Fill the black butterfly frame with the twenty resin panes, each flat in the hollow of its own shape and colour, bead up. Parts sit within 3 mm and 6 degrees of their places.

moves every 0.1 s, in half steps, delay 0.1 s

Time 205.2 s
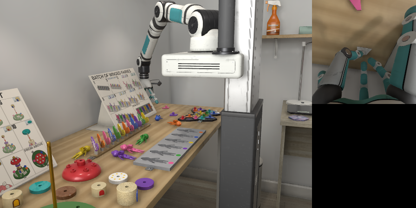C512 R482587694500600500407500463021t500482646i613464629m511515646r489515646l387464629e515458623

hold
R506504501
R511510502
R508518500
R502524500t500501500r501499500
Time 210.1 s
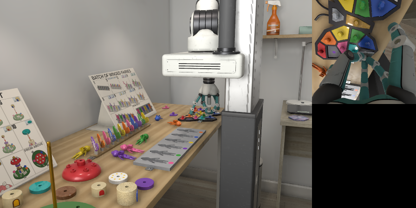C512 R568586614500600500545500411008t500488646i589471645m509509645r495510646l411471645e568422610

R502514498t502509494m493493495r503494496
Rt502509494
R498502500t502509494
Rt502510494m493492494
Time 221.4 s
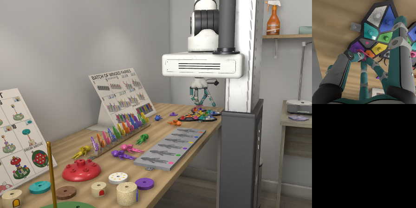C512 R564584660500600500413500452008t500488645i600467640m507510645r493510645l407470644e559429617

R525508482500446500500
R516516488500464500500
R510524491500480500500
R505522495
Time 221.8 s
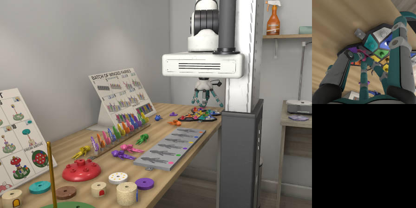C512 R569587657500600500435500424008t500488645i600467640m507510645r493510645l407470644e563430617

R502514498502498500500
hold
hold
hold
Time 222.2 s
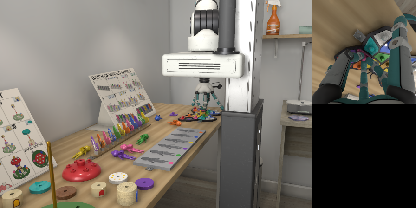C512 R570590657500600500437500423008t500488645i600467640m507510645r493510645l407470644e564432619

hold
R498502498500496500500
R498504498500492500500t500511494m494492495r507492495
R500506498t500504498m498497498r502497498
R500508498t500499500m501500500r499500500
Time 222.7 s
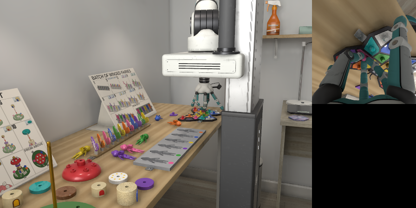C512 R569591657500600500439500420008t500488645i600467640m507510646r493510646l407470644e563433619

Rr499500500
R500500500t500499499m500501499r500501499
Rm500501499r500501499
Rt500499500m501502500r499502500
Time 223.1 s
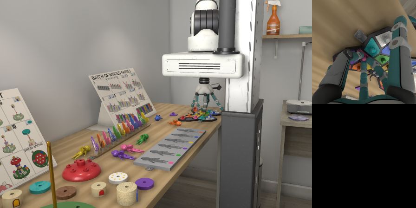C512 R569592657500600500439500420012t500486645i600467640m508511645r492511645l407470644e564434620

Rt500499500r499502500
R500488498t500498500m501502500r498502500
R500466498t500497500i506498496m502502500r498502500l491497494
R493458495500510500500t500497501m502502501r498502501l486496490
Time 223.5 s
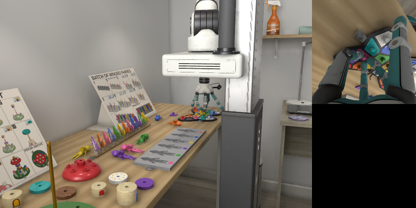C512 R569590657500600500439500420015t500484645i600467640m509513645r491513645l407470644e564433620

R477472491500528500500i510497491m502502501r499502501l485495489
R462488486498548500500l488496491
R449496485498566500500l492498494
R441498483500574500500t500499500i506498495l496499496
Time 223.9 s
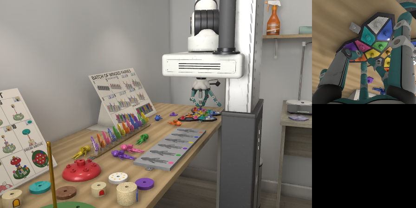C512 R563585655500600500420500440020t500482646i606466635m511515646r489515646l390464632e560428617

R438500479500576500500i506498495
R438498479500578500500i506498495l499499499
R440498481500580500500l498499498
R440498481500578500500
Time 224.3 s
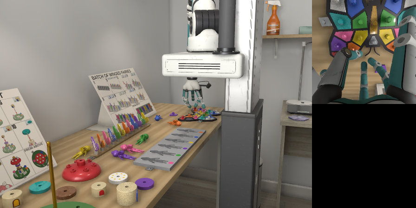C512 R550585651500600500400500495021t500481646i611464631m511515646r489515646l390464632e551427616

R440500479500578502500i502499498l498500498
R440498481500578502500
R440498481500578500500l499500499
R445498482500574500500i501500499
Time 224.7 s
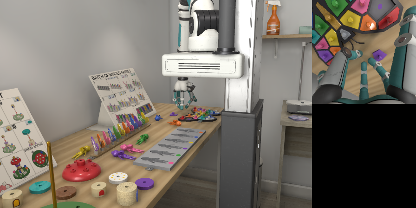C512 R536585647500600500415500552021t500481646i612463630m511515646r489515646l388464629e542426615

R453500484500562502500
R467502489500544502500
R482506492500526502500
R491508496500514500500
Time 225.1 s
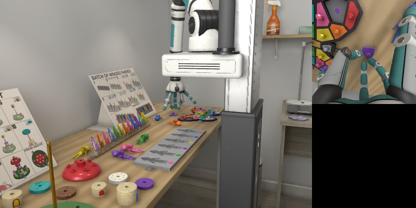C512 R527585645500600500443500582021t500481646i611464631m511515646r489515646l387464629e535426614

hold
Ri502499498
R502498498
hold
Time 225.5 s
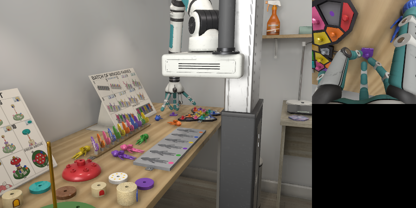C512 R526586644501600500446500584021t500481646i612463630m511515646r489515646l387464629e534427614

Ri501500499
R500498500500498502500
R495502503500488502500
R488506509500478500500
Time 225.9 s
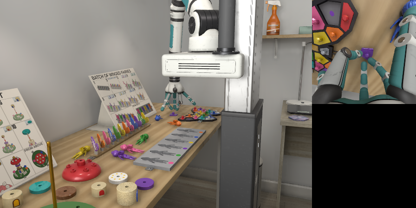C512 R526586645500600500445500583021t500481646i612464630m511515646r489515646l387464629e534427614

R489518507500482500500
R496528501i502499498
R502524498500498500500
R502514498500500500500
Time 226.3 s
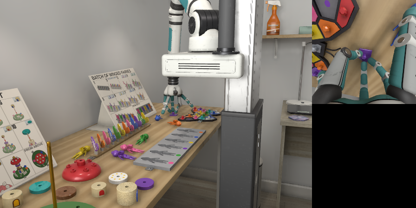C512 R524591646500600500437500577021t500481646i612464630m511515646r489515646l387464629e532431616

R506504492500506500500i501500499
R513500485500512500500
R516498482500516500500
R516498480500516500500
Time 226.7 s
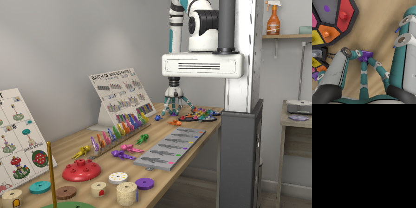C512 R526593644500600500441500581021t500481646i612464630m511515646r489515646l387464629e533432617

R511498487500510500500
hold
R497500503
R493502506t500501500m499499500
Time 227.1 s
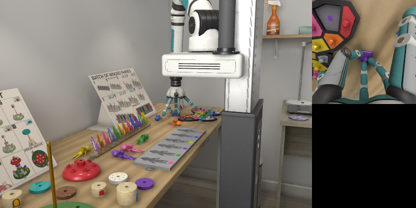C512 R528593642500600500446500584021t500481646i611464631m511515646r489515646l387464629e534431617

R495502503t500504500m497497500r502497500
hold
Rt500504500m497497500
Rt500504500m498496500r502497500
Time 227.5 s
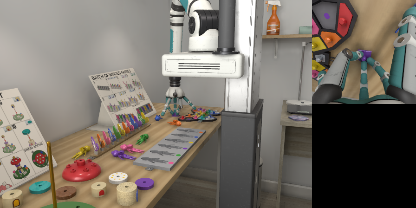C512 R526593643500600500446500584015t500484646i611464631m509512646r491513646l387464629e533432618

Rt500504500m498497500r502497500
R502500500t500504498i501500499m498497498r502497498l501500501
Rt500510493i498501502m495493494r505493494l506502505
Rt500515490i495502504m492489491r508489491
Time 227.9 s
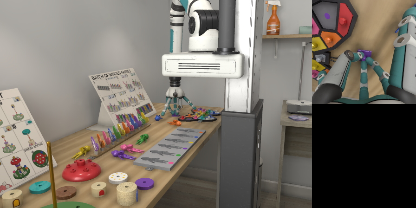C512 R527593643500600499446500584010t500487646i611464631m507510646r492511646l388464630e533432618

Ri493502506l506502505
Ri493502505l506502505
Ri494502505l506502505
Ri494502504l506502504
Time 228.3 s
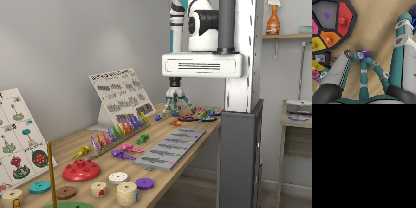C512 R527593643500600499446500584008t500488645i603467637m507509645r493510645l395466636e533432618

R502496498i494502504l506502504
R503476495500494500500i497501502l507502504
R505454493500486500500i497501502l507502504
R509454486502470500500i497501502l507502504
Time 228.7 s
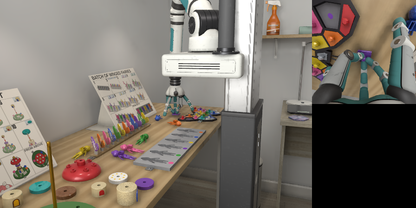C512 R527590643500600500443500582008t500488645i598468641m507509645r493510645l403469641e534430617

R515466476500454500500i498501501l506502503
R520482471500442500500
R522494468500432500500
R523500466500428500500i498500501r508489493l502501501
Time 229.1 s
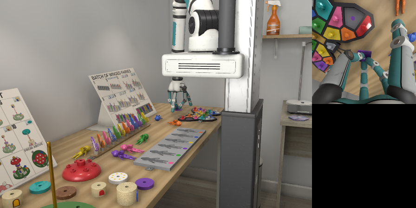C512 R530584637500600500417500556008t500488645i595469643m507509645r493510645l409471644e536423612

R523498466500428500500
R523498466500428500500
R523498466500428500500
R521500466500428500500
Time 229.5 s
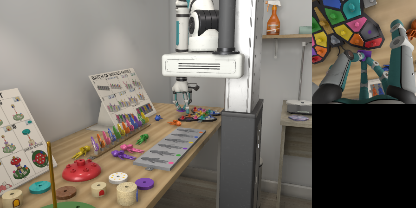C512 R535584630500600500400500503008t500488645i594469643m507509645r493510645l411471645e539421611

R521500465500428500500
R523498464500428500500
R523498466500430500500
R520504471500438500500
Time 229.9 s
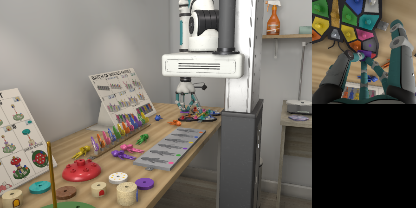C512 R540584623500600500413500450008t500488645i594469643m507509645r493510645l411471645e541420610

R515508476500448500500i499501500m492491493
R511516485500466500500
R506524490500480500500
R503522495500490498500i497501501
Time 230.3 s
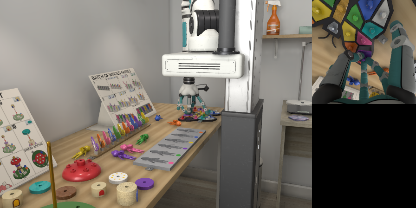C512 R543587618499600500435499424008t500488645i592470644m507509645r493510645l411471645e544422612

R502514498
R500506500
hold
hold
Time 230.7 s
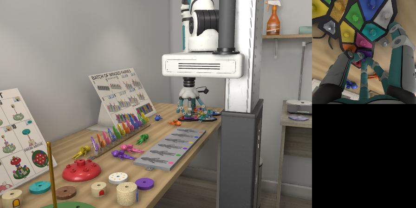C512 R543590618500600500437500422008t500488645i590471645m507509645r493510645l411471645e543425615

R502502498500498500500
R503506497500496502500t500510494m494493495r506491494
R502508500t500503498m498498498r502497498
R502508500500498500500t500499500m500501500r500501500
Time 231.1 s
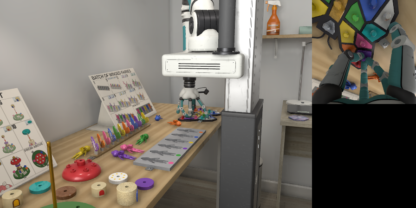C512 R543591618499600500439499421008t500488645i590471645m507509645r493510645l411471645e544426615

hold
Rt500499500m500501500r500501500
Rm500501500r499500500
Rt500499499m501501499r499501499
R500496498
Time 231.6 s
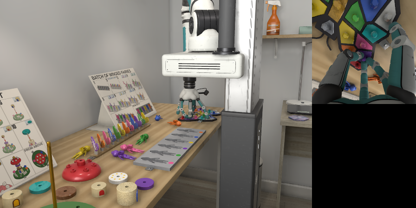C512 R543592618500600500439500421012t500486646i590471645m508511646r492512646l411471645e544427616

R500476498t500498500m501501500r499502500
R499456504t500498501i509497495m502502501l491497495
R496454528t500497501i515495491m502503501r498502501l487495492
R492458553t500496501i516495490m503504501r498502501l487495492
